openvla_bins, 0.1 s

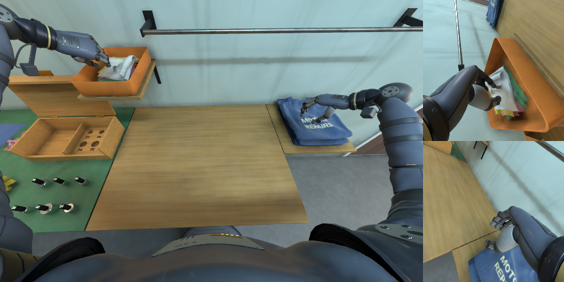R 417 -103 603, -17 48 86, -68 -69 25, 37, tips 15 21 125, 21 72 126, 4 72 125, -12 73 122, -28 76 109. L -416 -289 534, -14 -7 99, -98 11 -14, 12, tips 15 -28 124, 16 -65 125, 6 -44 74, -10 -40 66, -22 -39 59. Base. Head -3 54. Camera 1453, 0 -58 -81

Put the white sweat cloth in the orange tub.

128 128 128 128 128 128 97 128 128 128 128 128 128 128 128 128 128 128 128 128 128 128 128 129 129 130 127 129 33 128 128 128 128 128 128 128 128 128 128 128 128 128 128 128 128 128 128 128 128
